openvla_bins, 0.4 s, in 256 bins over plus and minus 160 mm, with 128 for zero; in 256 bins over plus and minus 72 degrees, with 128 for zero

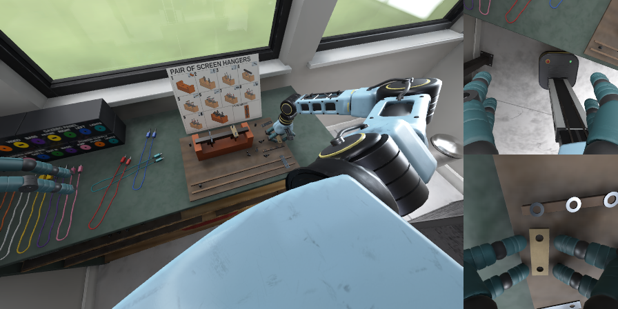R 233 -76 785, 0 52 85, -98 15 -9, 25, tips 19 -21 109, 19 20 109, -19 21 109, -19 -21 109. L -343 78 247, 0 52 85, 81 -50 31, 112, tips 19 66 131, 19 -66 131, -19 -66 131, -19 66 131. Base. Head -36 58. Camera 631, 0 -52 -85

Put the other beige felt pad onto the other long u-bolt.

128 128 128 128 128 128 22 128 133 128 128 123 128 128 123 128 128 133 128 128 128 128 128 128 128 255 128 128 128 128 128 128 128 128 128 128 128 128 128 128 128 128 128
